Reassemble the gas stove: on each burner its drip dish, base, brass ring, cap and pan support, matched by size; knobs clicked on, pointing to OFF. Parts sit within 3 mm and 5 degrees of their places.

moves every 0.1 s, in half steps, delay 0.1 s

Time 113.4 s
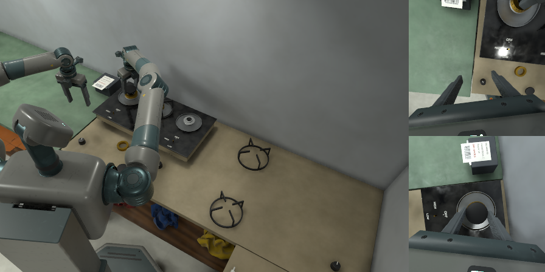C548 R409774579483597517570500571065e456696489 L354765539500600500597500475087e285696488

hold
hold
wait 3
R506498495 L503498497
R508498494 L506498498
hold
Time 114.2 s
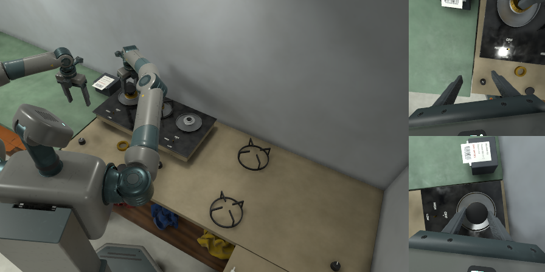C548 R409774579483597517570500571065e455697489 L354765539500600500597500475087e285696488

hold
R503496495
hold
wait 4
R501504494
R498510494
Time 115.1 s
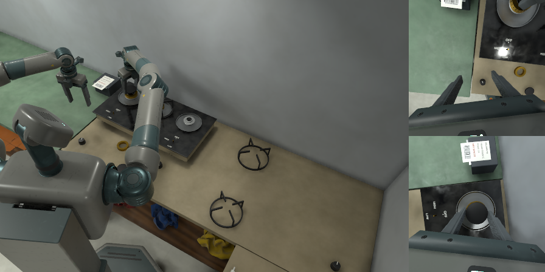C548 R410774579483597517570500571065e456697489 L354765539500600500597500475087e285696488

R498516494
R499518496
R502514496
R502512496
hold
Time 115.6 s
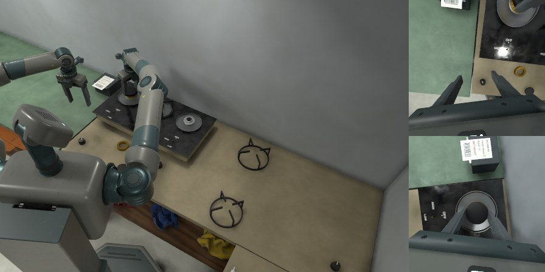C548 R409777579483597517570500571065e456698490 L354765539500600500597500475087e285696488

hold
hold
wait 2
R502498496500500500517
hold
hold
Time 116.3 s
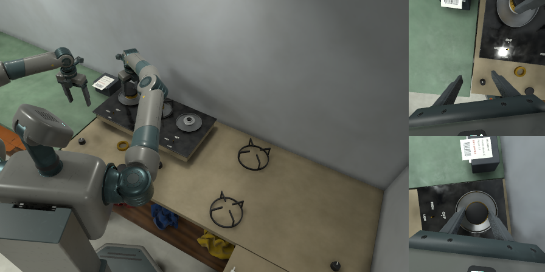C548 R409778579483597517570500571082e456699490 L354765539500600500597500475087e285696488

hold
R502490493
R502478490500498500500
R501466470499488498500
R498460442497472497500
R496462407495456494500
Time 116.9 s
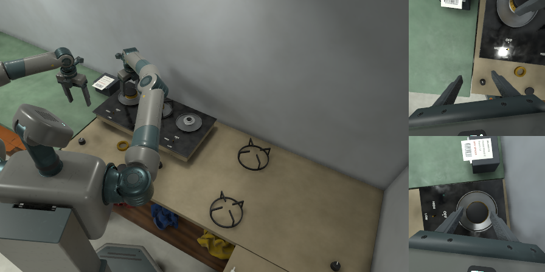C548 R409776578483597516569500572082e457697489 L354765539500600500597500475087e285696488

R496472379495442491500
R495486362493432488500
R495500353493428488500
R495510353493426488500
R495516353494426487500
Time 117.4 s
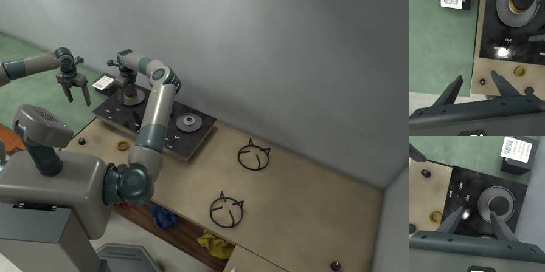C548 R408771555485599507537499593082e470685486 L354765539500600500597500475087e285696488

R495522353497426487503
R497524355499428486500
R496530358500428487500e515480490
R496538363500430487500
R496554376501436489500
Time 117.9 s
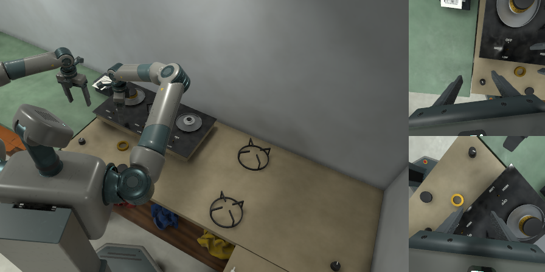C548 R407777524494600500481499598085e479678482 L354765539500600500597500475087e285696488

R497574396502446490500
R499590423502462493500
R500598450499476496500
R501592470499486498500
R501572486
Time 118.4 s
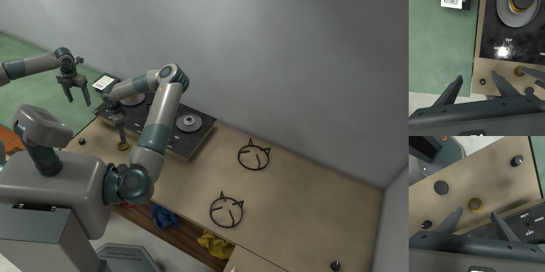C548 R406791507500600500453499588085e477682483 L354765539500600500597500475087e286696488

R501550492
R501530494 L502496496
R500516497
hold
R502502499
